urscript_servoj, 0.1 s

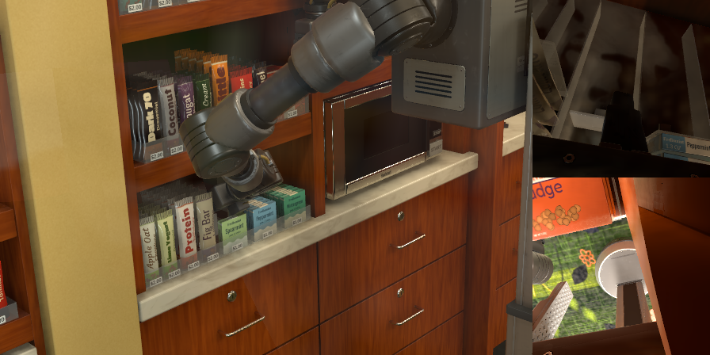R joints 129 -3 -139 103 -34 29 -167, 503 -61 1198, 0 0 -100, 0 -100 0, 110. L joints 52 23 -100 78 12 -55 89, 660 144 913, 82 0 -57, 0 -100 0, 0. Torso joints 922. Camera -757 1317 1627, 68 -65 -33, -70 -71 -4
servoj([2.2565, -0.0476, -2.4239, 1.7937, -0.5899, 0.5047, -2.9215]) # right
rq_move(0) # right
servoj([0.9101, 0.3951, -1.7413, 1.3593, 0.2102, -0.9674, 1.5551]) # left
rq_move(255) # left
set_torso([0.922])

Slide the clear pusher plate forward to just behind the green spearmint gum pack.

servoj([0.9007, 0.3831, -1.7086, 1.3193, 0.1636, -0.9405, 1.5646]) # left
rq_move(254) # left
